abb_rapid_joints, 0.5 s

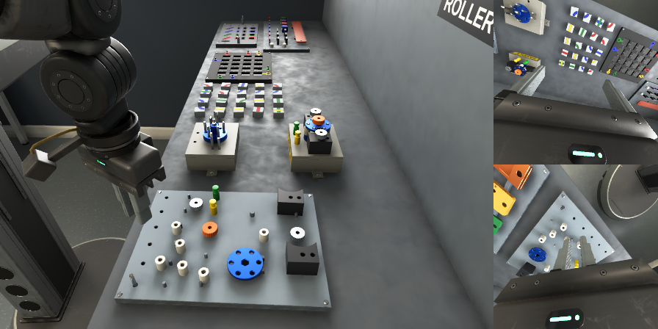R joints 111 48 -119 129 -71 3 113, 417 -314 109, 0 1 -100, -81 58 0, 17. L joints 132 15 -131 77 -74 46 143, 590 229 332, 0 0 -100, 0 100 0, 110. Torso joints 759. Base. Camera 573 -646 449, 2 79 -62, 100 -3 -2
T_ROB_R: MoveAbsJ [111.2,47.8,-118.7,128.6,-71.1,3.4,113.5], vmax, fine, tool0;
T_ROB_R: g_MoveTo 17.5;
T_ROB_L: MoveAbsJ [132.4,14.9,-130.7,76.6,-74.3,45.7,143.1], vmax, fine, tool0;
T_ROB_L: g_MoveTo 110.0;
Set_torso [759.4];
Set_base [0.0,0.0,0.0];

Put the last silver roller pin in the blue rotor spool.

T_ROB_R: MoveAbsJ [105.8,55.9,-124.1,125.9,-67.8,-4.6,102.1], vmax, fine, tool0;
T_ROB_L: MoveAbsJ [132.4,14.9,-130.8,76.5,-74.3,45.8,143.0], vmax, fine, tool0;
Set_base [0.1,0.0,0.0];
